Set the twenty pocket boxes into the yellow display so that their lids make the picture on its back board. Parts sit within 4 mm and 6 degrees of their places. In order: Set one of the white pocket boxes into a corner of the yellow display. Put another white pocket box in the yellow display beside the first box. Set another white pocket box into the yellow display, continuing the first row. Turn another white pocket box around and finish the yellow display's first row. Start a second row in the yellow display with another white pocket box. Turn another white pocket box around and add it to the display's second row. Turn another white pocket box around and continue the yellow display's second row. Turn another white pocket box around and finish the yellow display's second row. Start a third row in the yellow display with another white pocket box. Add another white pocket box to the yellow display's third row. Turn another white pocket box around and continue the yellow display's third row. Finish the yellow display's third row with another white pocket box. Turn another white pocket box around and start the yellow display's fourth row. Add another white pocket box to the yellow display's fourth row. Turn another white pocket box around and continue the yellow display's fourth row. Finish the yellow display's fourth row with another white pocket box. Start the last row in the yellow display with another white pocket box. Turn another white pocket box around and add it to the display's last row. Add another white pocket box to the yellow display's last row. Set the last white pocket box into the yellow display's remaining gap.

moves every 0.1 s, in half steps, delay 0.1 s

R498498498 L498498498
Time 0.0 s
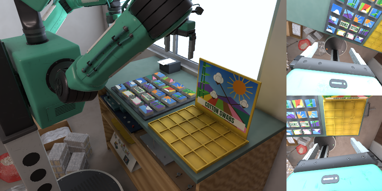C531 R534578455500600500565500424110e509518366 L462584544499600500565500424110e382541590

R491484497504496497500
R481464495509492492500
R468440493516486489500
R458422493522482486500
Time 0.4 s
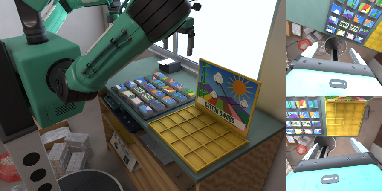C531 R532573455503600504568501426110e508519363 L462584544499600500565500424110e383541590

R454414492524480486500
R454410492526480485500
R456414494524480488500
R459422495523482490500
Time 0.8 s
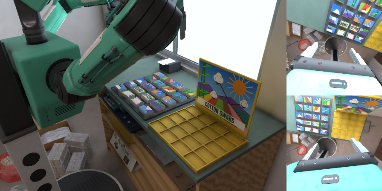C531 R523555453512596524578506438110e503522352 L462584544499600500565500424110e383541590

R467438496519486493500
R475454496515490493500
R484472499508494497500
R492488499
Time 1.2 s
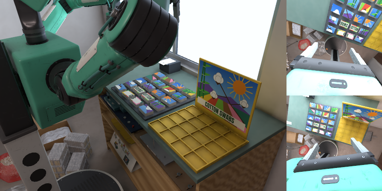C531 R517543453514592537584508446110e500525346 L462584544499600500565500424110e383541590

R496498501500498500500
hold
hold
B500499497
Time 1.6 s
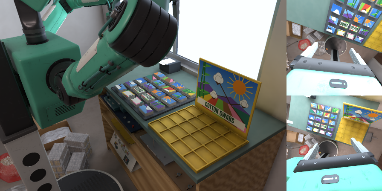C531 R517543453514592537584509447110e500525346 L462584544499600500565500424110e383541590

L496498501 B499496489
R498498498 B497492478
B496488467
B495484457
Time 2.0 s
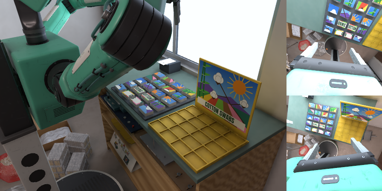C531 R518543446516592536582508443110e498525341 L467584539499600499561500421110e388541589

B493481448
B492478439
B491476432
B490474426
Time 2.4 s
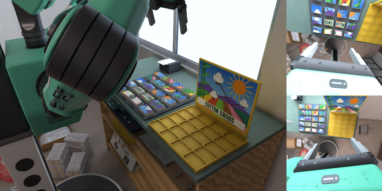C531 R520543416521592533572509431110e484525319 L484584517499600500548500412110e412541580

B489472422
B489471419
B489471418
B489472419
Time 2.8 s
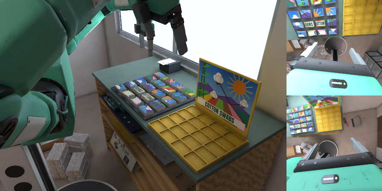C531 R514543375528592528554509416110e458525289 L503584481499600500527500404110e446541560

B490472422
B490473425
B491475430
B492478437
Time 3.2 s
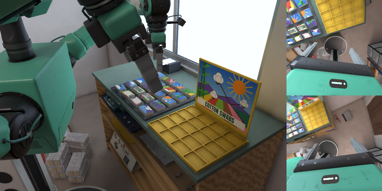C531 R499543336534592521534509406110e424525265 L512584442499600500504500400110e475541531

B493480445
B494483454
B495487464
B497491474
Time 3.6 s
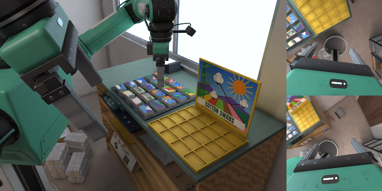C531 R484543312537592515519509402110e397525253 L513584415499600501489500401110e492541507

B499495486
hold
hold
hold
